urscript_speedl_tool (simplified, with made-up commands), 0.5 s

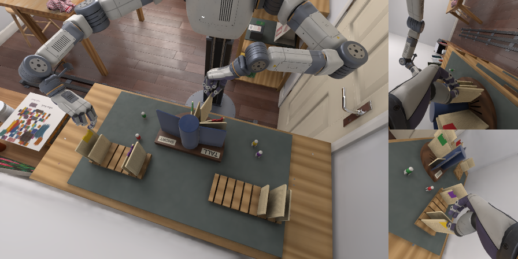R -405 616 336, -10 92 -37, 96 -1 -28, 16, tips 14 31 124, 24 62 125, 7 62 125, -10 40 66, -21 40 59. L 64 619 475, -25 90 -36, 86 4 -50, 0, tips 15 -39 124, 24 -53 125, 7 -54 125, -10 -42 56, -22 -41 51. Base. Camera 1678, -1 89 45, 100 1 0

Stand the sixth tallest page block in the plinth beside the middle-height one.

right: speedl(in_tool([0.000, 0.000, 0.000, 0.00, 0.00, 0.00]), a=5)
right: rq_move(212)
right: set_thumb([0.000, 0.000, 0.000])
right: set_index([0.000, 0.000, 0.000])
right: set_middle([0.000, 0.000, 0.000])
right: set_ring([0.000, 0.000, 0.000])
right: set_little([0.000, 0.000, 0.000])
left: speedl(in_tool([-0.039, -0.016, 0.036, 0.00, -0.12, -0.04]), a=5)
left: rq_move(255)
left: set_thumb([0.000, 0.000, 0.000])
left: set_index([0.000, 0.000, 0.000])
left: set_middle([0.000, 0.000, 0.000])
left: set_ring([0.000, 0.000, 0.000])
left: set_little([0.000, 0.000, 0.000])
set_base([0.000, 0.000, 0.000])
